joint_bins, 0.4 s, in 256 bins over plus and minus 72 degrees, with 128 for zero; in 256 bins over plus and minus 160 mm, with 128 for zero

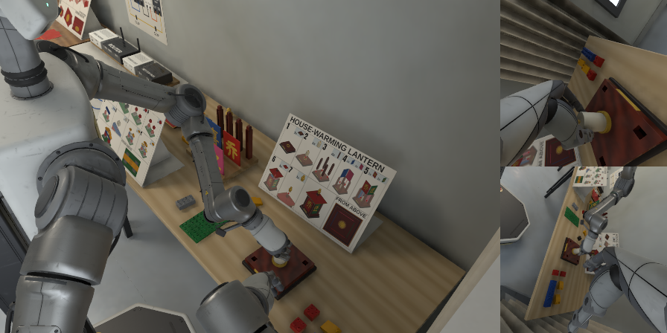R joints -46 54 43 136 -93 65 104, 289 -432 333, 42 -31 -85, 37 92 -15, 104, tips 9 -10 133, 25 112 135, 7 113 135, -11 113 131. L joints 60 12 -106 91 1 -48 46, 505 -171 84, 50 9 -86, -16 99 2, 19, tips 14 -25 134, 16 -72 135, 7 -48 68, -12 -47 60. Torso joints 863. Base. Camera 61 -699 1031, 40 63 -67, 85 -53 1

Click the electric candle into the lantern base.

128 128 128 128 128 128 128 255 128 128 128 128 128 128 128 128 128 128 128 128 127 128 128 127 127 128 128 10 128 128 128 128 128 128 128 128 128 128 128 128 128 128 128 128
